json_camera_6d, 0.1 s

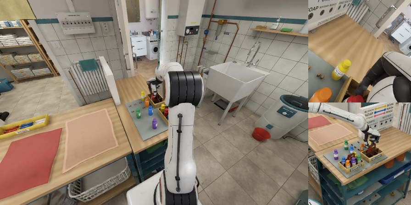R -12 -73 947, 1 75 66, -46 -59 67, 11, tips 22 43 176, 22 87 178, 10 64 89, -15 61 80, -31 59 72. Base. Camera 670, 0 -76 -65
{"arm": {"position": [-0.012, -0.073, 0.947], "rotation": [-0.887, 0.313, -0.340, -0.462, -0.586, 0.665], "gripper": 0.011, "thumb": [0.022, 0.043, 0.176], "index": [0.022, 0.087, 0.178], "middle": [0.010, 0.064, 0.089], "ring": [-0.015, 0.061, 0.080], "little": [-0.031, 0.059, 0.072]}, "base": [0.000, 0.000, 0.000]}

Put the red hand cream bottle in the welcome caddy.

{"arm": {"position": [-0.011, -0.085, 0.935], "rotation": [-0.885, 0.316, -0.343, -0.466, -0.585, 0.664], "gripper": 0.019, "thumb": [0.022, 0.036, 0.176], "index": [0.021, 0.095, 0.178], "middle": [0.010, 0.063, 0.091], "ring": [-0.015, 0.059, 0.084], "little": [-0.031, 0.058, 0.074]}, "base": [0.000, 0.000, 0.000]}
